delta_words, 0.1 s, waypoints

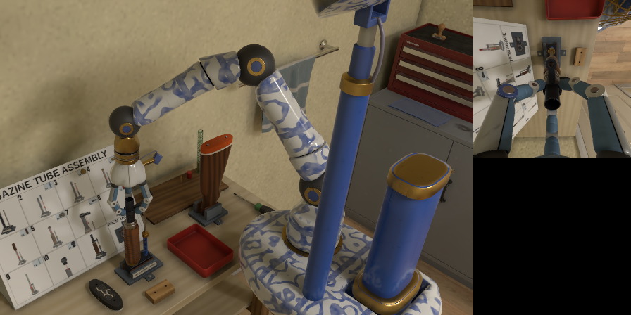R -218 862 1064, 0 100 -1, 25 -1 -97, 26, tips 0 -21 146, 19 11 146, -18 10 146. Base. Camera 1095, 4 54 84, 100 -7 0

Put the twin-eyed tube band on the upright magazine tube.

R down 8 away 1 ccw 1 close 15t500509496i489494495m511492495 B500500500
